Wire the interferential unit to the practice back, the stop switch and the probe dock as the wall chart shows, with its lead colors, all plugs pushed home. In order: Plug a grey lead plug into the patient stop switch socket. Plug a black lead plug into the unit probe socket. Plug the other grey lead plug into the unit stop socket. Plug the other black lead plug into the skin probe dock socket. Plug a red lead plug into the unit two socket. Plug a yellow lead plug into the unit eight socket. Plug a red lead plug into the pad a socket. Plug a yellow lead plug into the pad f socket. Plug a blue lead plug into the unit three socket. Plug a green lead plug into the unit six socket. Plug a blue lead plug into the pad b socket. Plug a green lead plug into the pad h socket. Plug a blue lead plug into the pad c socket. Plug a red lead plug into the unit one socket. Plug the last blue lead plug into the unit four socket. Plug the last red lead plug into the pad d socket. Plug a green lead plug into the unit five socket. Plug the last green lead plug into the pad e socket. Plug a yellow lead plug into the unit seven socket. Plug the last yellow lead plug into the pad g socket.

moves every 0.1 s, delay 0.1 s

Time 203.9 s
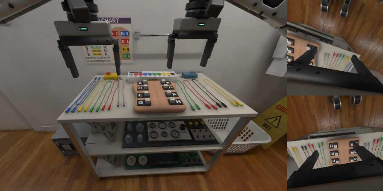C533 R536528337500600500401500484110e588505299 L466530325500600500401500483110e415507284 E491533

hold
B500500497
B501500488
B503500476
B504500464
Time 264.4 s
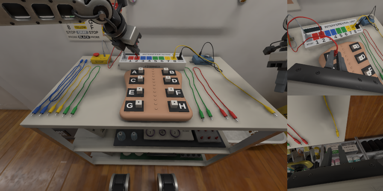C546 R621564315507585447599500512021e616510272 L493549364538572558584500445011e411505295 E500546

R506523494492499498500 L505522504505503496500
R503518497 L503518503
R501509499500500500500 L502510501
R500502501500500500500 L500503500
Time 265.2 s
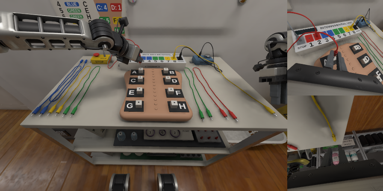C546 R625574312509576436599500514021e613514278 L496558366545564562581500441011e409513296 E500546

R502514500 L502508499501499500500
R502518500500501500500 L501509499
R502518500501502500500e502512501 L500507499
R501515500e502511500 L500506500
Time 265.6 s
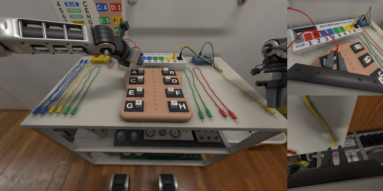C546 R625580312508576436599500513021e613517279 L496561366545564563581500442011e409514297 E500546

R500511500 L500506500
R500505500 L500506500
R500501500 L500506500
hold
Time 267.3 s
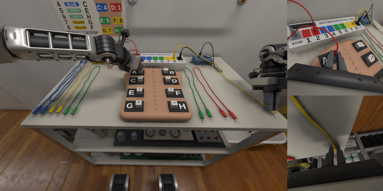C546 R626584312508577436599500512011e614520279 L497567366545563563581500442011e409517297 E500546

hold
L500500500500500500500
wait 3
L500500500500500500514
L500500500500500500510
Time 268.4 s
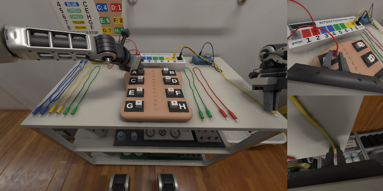C546 R626584312508577436599500512011e614520279 L497567366545564563581500442021e410517298 E500546

R494473502503498501500 L485475487501501502500
R489468502509494502500 L477470482502502504500
R484466502514492502500 L472472481505505509500
R479467503515491503500 L471478485509510516500e480481477
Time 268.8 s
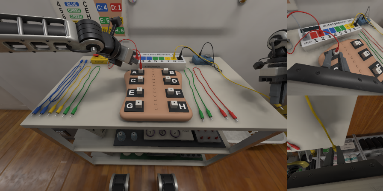C546 R622572313510583445598500518011e616515274 L489556360544564563580505440021e403512292 E500546

R475470504515491504500 L470484489511514522500e484482479
R471472505514491505500 L468487492512515525500e484487479
R468474506514491505500 L466490494512515525500e484491479
R465477506514491505500 L464493498510515525500e484495480
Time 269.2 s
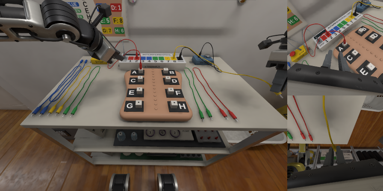C546 R610559315511594467595500532011e621510264 L475548355535566567558541429021e395505282 E500546

R462478506515491506500 L462495502509515525500e485498481
R460481507514491507500 L460498506509516525500e486500482
R459483508514491508500 L460499510509516525500
R458485508514491508500 L460501514508516526500
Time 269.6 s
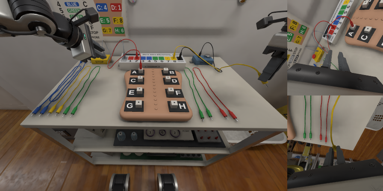C546 R593550318506599490589500545011e622508260 L457546356526567569520567428021e388504274 E500546

R458488507513491508500 L460504517507516526500
R457490508513491509500e498494500 L460506522506515526500
R456492508513491510500e498495500 L460509526506515526500
R457495507513491510500e498498502 L461511529505516526500
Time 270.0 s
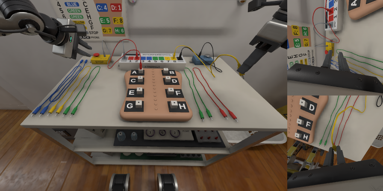C546 R574544321493599511582500557011e621506260 L439549365516568571475573436021e385506270 E500546

R458497508512491510500 L462512532504516527500e504507510
R459499508512491511500 L464514534504516527500e507509515
R460501508512491511500 L466516537503516526500
R463504507511491511500 L469518539502516527500
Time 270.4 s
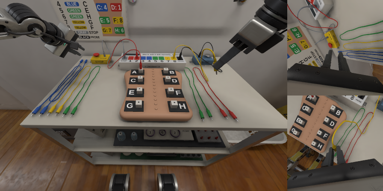C546 R555543324475593527574500568011e620505261 L423554379506568573434557452021e386508274 E500546

R466506507511491512500 L472520540501516527500
R469508506511491513500 L475521540501516527500
R471510505511490513500 L479522540500515526500
R475513505510490513500 L484524539499515526500
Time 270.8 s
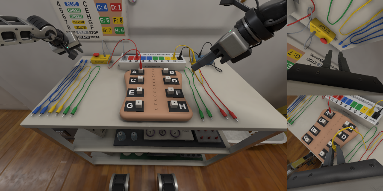C546 R540546327455581537563500577011e621509263 L410563397496568573407524472021e395513286 E500546

R479516505509491512500e504514500 L488523535499513522500
R483518504508492512500e504514499 L493519527500507511500
R487520503506493510500e503513500 L497514518
R492522502503497505500 L500508508
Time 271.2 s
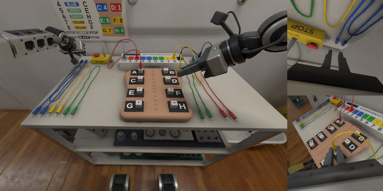C546 R530553329436567539552500585011e622515263 L405573411490567573401500486021e409524298 E500546

R496519501
R498510500 L500499500
R499503500500500500500
R500500500
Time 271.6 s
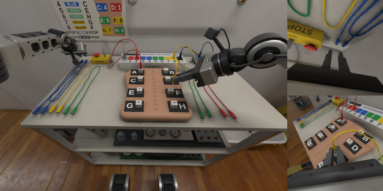C546 R529559329434564539551500586011e622517264 L405574412490567573401501486021e412527300 E500546

hold
R500501499 L500503500
R499506497 L500509500500500501500
R498509495500500501500 L500515500500501501500
R499508497 L501519500500502500500
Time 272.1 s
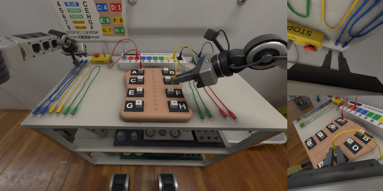C546 R528560328434564539551500586011e622518264 L405575412490567573401500486021e412528300 E500546

R500506499 L501518500
R500506500 L500514500
R500506500 L500509500
R500506500
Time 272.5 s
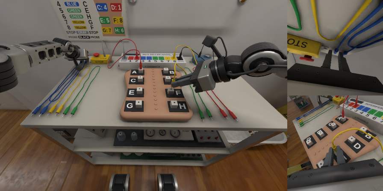C546 R528563328433563539551500586011e623519264 L405583412491567574401500488021e413532300 E500546

R500506500
hold
R501502500500500499500
hold
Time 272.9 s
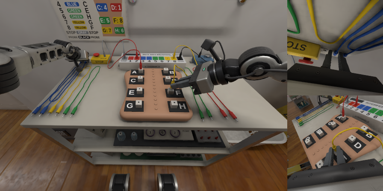C546 R528565328433563539551500586011e623520264 L405584412491567574401500488021e413533301 E500546

hold
R501506500 L500500500500500501480
R502511499
R502512499
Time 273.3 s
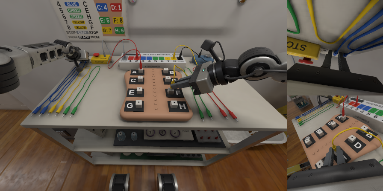C546 R528566328433563540551500586011e623520265 L405584412490567574401499488017e413533301 E500546

R502513499
hold
R502509499
R502506500
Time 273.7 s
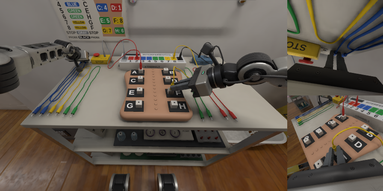C546 R528567328432562540551499586011e623521264 L405584412490567574401499488011e413533301 E500546

R501503500
R501500500
R501499500
R501498500
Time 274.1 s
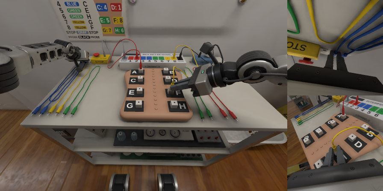C546 R528567328433563539551500586011e623521265 L405584412490567574401499488011e413532301 E500546

hold
hold
R500500500
hold
hold
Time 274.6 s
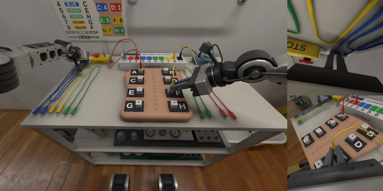C546 R528567328434564539551500586011e622520265 L405584412490567574401499488011e413532301 E500546

hold
R500500500500500500515
R500500500500500500509
hold
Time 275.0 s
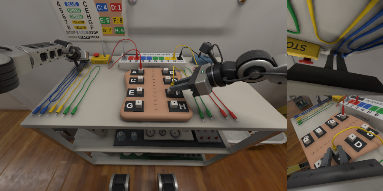C546 R528567328434564539551500586026e622520265 L405584412490567574401499488011e413532301 E500546

hold
R502495499 L500495499
R507484496 L502484494
R510477494498502497500 L505472488500499498500
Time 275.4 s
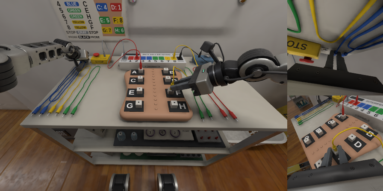C546 R529565327434564539551500586020e623520264 L406582411490567574401499488011e413532300 E500546

R509478493495506493500 L509462484501496495500
R509482494493509490500 L514458483501492490500
R510484494492510488500 L521458483501486483500
R510486494491510488500 L526460485501482478500
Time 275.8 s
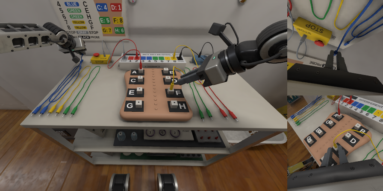C546 R533556324446574540559500581020e623516262 L411565404491567574403511478011e404518294 E500546

R510487494491510489500 L529462488501480476500
R510489493490511489500 L532464490501480476500
R510490492490511489500 L535466491501480477500
R510492492489510490500e488479506 L536469492501480477500e513480500
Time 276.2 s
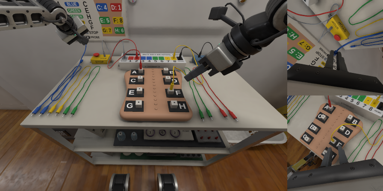C546 R538551321466587535572500570020e619508265 L424549399493568573424543452011e403508291 E500546

R511494493489510491500 L539472493501480477500
R510495493489510491500 L540475494501479477500
R510497492488510491500 L540477496501479477500
R510499492488510492500 L540480497500479477500
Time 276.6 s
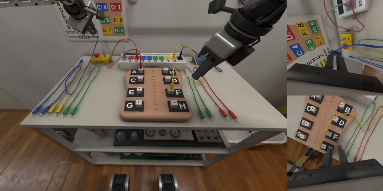C546 R542547318483596524582500558020e614500268 L441536396494569572462565435011e410500292 E500546

R509500493488510493500 L541483497500480477500
R509502493487510493500 L541485498501480477500
R509504493487510493500 L540489500501479477500
R509505493487510494500 L539493501500479478500
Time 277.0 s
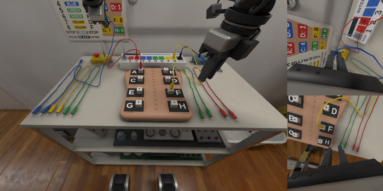C546 R547548315497600506590500544020e609495272 L459529395497570571508571430011e421496295 E500546

R509507493487510495500 L538497501500479478500
R508509493486510495500 L536500501500479478500
R507510494486510495500 L534504502500479478500
R507511494486510496500e493500509 L532508503500479477500
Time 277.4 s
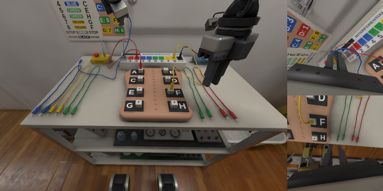C546 R550551311504599485596500529020e606495276 L476528395498572570553560440011e434496298 E500546

R507513494486510497500 L530511503500479477500
R506514495486510497500 L527515503499479478500
R505516496486510498500 L524520503499478479500
R505518496486510498500 L521524504499478478500
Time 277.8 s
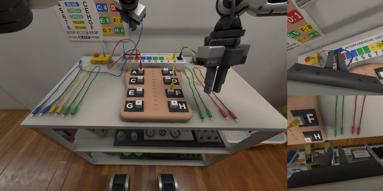C546 R553557309505593463599500514020e603497280 L489534397500573568586535463011e444500301 E500546

R504520496486510499500 L517527504499479478500
R503521497486510500500 L514533504499481480500
R503521498486510500500 L511539504499486486500
R502521498489508500500 L509540504499492492500e509518504
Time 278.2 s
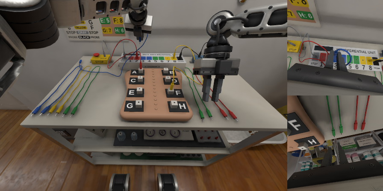C546 R555566307498582443600500498020e602503285 L496548398502574568599505491011e451507304 E500546

R501521499494504500500 L505533503500496497500e507513502
R500517500498502500500 L502522501
R500508500 L501510500
R500502499500500500500 L500502500
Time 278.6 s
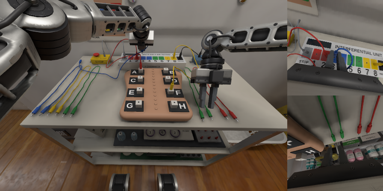C546 R555574307495577436600500491020e601509289 L498560399502574567600501496011e454513305 E500546

hold
R500500500
R500502500 L500502499499500499500
R501509500 L502506496
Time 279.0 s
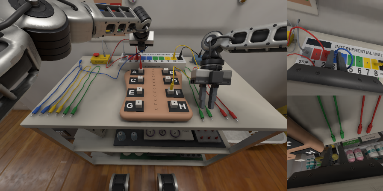C546 R555574307495577436600500492020e601509289 L498560399502574567600501496011e454513305 E500546

R501515500 L503509495500501499500
R501518500500501500500 L502508498
R500517500 L501506500
R500514500 L500506500
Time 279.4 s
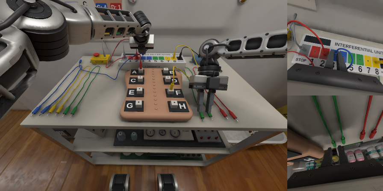C546 R556581307494577436600500491020e601512290 L499564398503574567600499496011e452514305 E500546

R500509500 L500506500
R500504500 L500506500
L500506500
hold
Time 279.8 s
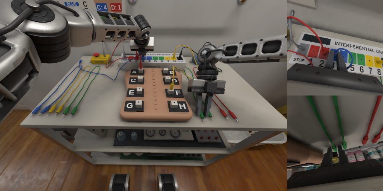C546 R556584307494577436600500491020e601514290 L499566398504574567600499495011e452515306 E500546

hold
R500500501
Re498497501
hold
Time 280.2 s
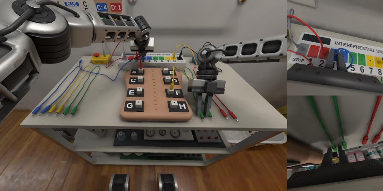C546 R556584307494577436600500491020e601514290 L499566398504574567600499495011e452515306 E500546

R500500500500500500480 L499504499
L499509499
R500500500 L499512498
L499515498
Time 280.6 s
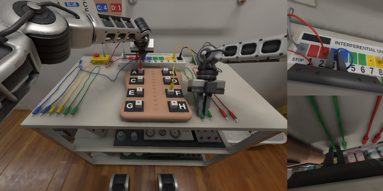C546 R556585307494577436600500491011e600513291 L499568398504573568600499495011e452515306 E500546

L499516498
L499513498
L499510498
L499506499
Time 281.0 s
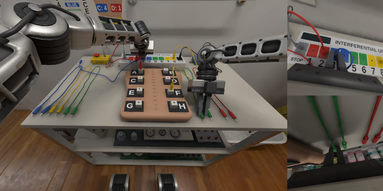C546 R556585307494577436600500491011e600513291 L499569398504572569600499495011e452516306 E500546

L499502499
L499500500
L500499500498499500500
hold
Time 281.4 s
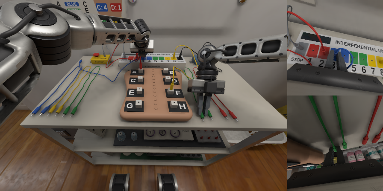C546 R556584307494577436600500491011e600513291 L499569398504574567600499495011e452516306 E500546

hold
L499499499500500500515
L499499499500500500509
hold
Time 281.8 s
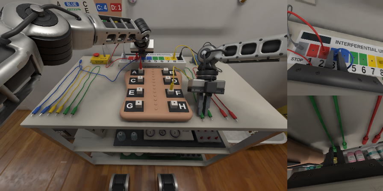C546 R556584307494577436600500491011e600513291 L499569398503574567600499496025e453516306 E500546

hold
R500498500 L500498500
R500488501 L499488496
R499476504501500500500 L498476491
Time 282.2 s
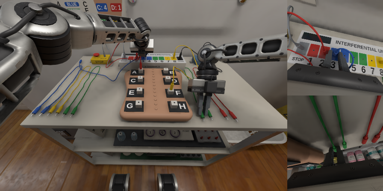C546 R556583307494577436600500491011e600513290 L499567398503574567600499496020e452516306 E500546

R497467508507499500500 L494465485
R495463514514499499500 L490460480500501501500
R494463519517499498500 L484460478501508508500
R493465524517499498500 L481466478501515516500
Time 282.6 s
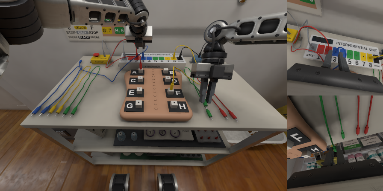C546 R554569312495585448600500492011e601506287 L496552390503574567600502494020e445505303 E500546

R491467529517499499500e490478496 L477472479501519520500
R490470533517499499500 L474476480500521522500
R489472536517498499500 L470480482500521522500
R489475539518498499500 L468484484501521522500e471484482
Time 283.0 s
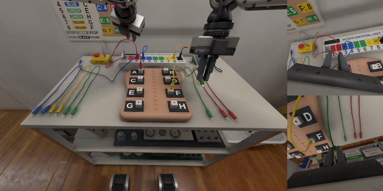C546 R550554325498596472600500494011e598497285 L485539381500573568589531466020e433493297 E500546

R488478542518499499500 L465488486501521522500e471487482
R487481543518499499500 L463491487500520522500
R486484545518499499500 L460495491500520522500
R486486546518499499500 L459498493500520523500
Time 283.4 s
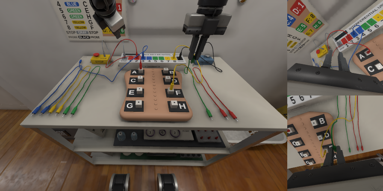C546 R545545344500600499600500496011e590492287 L469534375498572570558558443020e419488289 E500546

R486490546517499499500 L458502496499520523500
R487494545518499500500e482499508 L458505500499520522500
R487497545518499500500e483500507 L457508504499520522500
R488499543518499500500 L456510506499520523500e475516491
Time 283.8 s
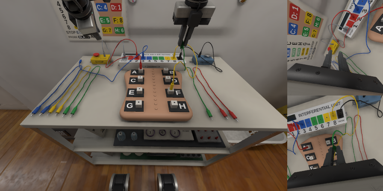C546 R538540364501597525600500497011e581491292 L450535374495571570515570431020e406490282 E500546

R488503541518499500500 L456513509499520523500
R488507539518499499500 L456517512499520523500e480521496
R489511536518499499500 L457519516499519523500e484522499
R490514533518499500500 L458521519499519523500
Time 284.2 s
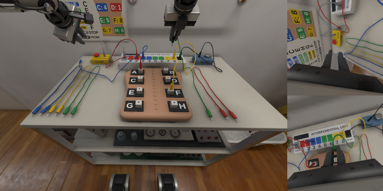C546 R533541382501587550600499499011e574493295 L430542378492570571469566432020e396497279 E500546

R492517529518499500500 L461522521498520523500
R493521524517499500500e500512506 L462523523498520524500e497520507
R494527519515499501500e503517508 L465526526498519524500e501522510
R495530514512499501500e503520508 L468527528498519523500
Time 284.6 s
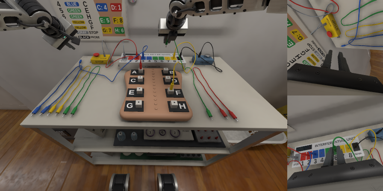C546 R529549394500571571600499500011e572498298 L413552388489568572430546446020e393506281 E500546

R497527508507499500500e503521508 L472527529498519523500
R499522504 L474528530498519524500
R500513502 L480529530498519523500
L484527529498516520500
